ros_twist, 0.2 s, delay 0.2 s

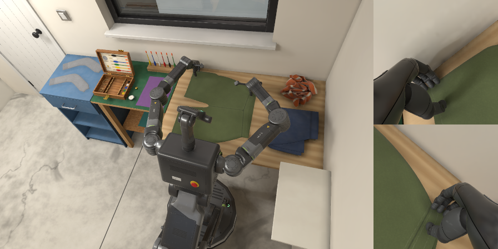R 704 -189 17, 0 0 -100, 100 5 0, 27, tips 15 27 124, 21 69 125, 4 70 125, -12 66 122, -28 68 110. L 797 233 16, 0 0 -100, -100 0 0, 35, tips 15 -22 124, 21 -72 126, 4 -72 126, -12 -72 122, -28 -74 109. Base. Camera -421 -360 1401, 46 31 -83, 34 -93 -15

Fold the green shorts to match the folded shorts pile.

right_twist: {linear: {x: 0.000, y: 0.001, z: -0.003}, angular: {x: 0.00, y: 0.00, z: 0.00}}
right_gripper: {position: 0.020}
right_thumb: {thumb_x: 0.000, thumb_y: 0.047, thumb_z: -0.008}
right_index: {index_x: 0.000, index_y: -0.023, index_z: -0.007}
right_middle: {middle_x: 0.000, middle_y: -0.009, middle_z: -0.002}
right_ring: {ring_x: 0.000, ring_y: -0.027, ring_z: 0.000}
right_little: {little_x: 0.005, little_y: -0.027, little_z: 0.000}
left_twist: {linear: {x: 0.000, y: 0.000, z: 0.000}, angular: {x: 0.00, y: 0.00, z: 0.00}}
left_gripper: {position: 0.006}
left_thumb: {thumb_x: 0.006, thumb_y: -0.055, thumb_z: -0.016}
left_index: {index_x: 0.000, index_y: 0.035, index_z: -0.007}
left_middle: {middle_x: 0.005, middle_y: 0.017, middle_z: -0.006}
left_ring: {ring_x: 0.000, ring_y: 0.000, ring_z: 0.000}
left_little: {little_x: 0.005, little_y: 0.003, little_z: 0.000}
cmd_vel: {linear: {x: 0.000, y: 0.000}, angular: {z: 0.00}}
